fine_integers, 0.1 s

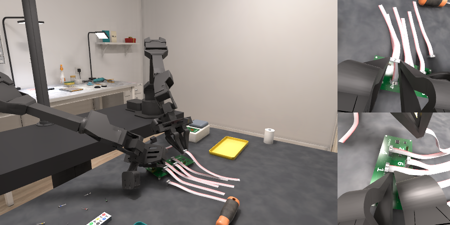R 481 77 20, 11 73 -67, 94 14 31, 3. L 514 145 63, 53 -9 -84, -16 -99 1, 17. Camera 944 -438 398, -62 73 -27, 76 65 0
48072,7700,1998,-15506,-20471,-9998,304,51358,14508,6264,29577,-2279,8586,1654

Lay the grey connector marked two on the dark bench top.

48076,7703,2002,-15508,-20470,-9999,373,52464,15625,6005,29678,-2301,8441,652
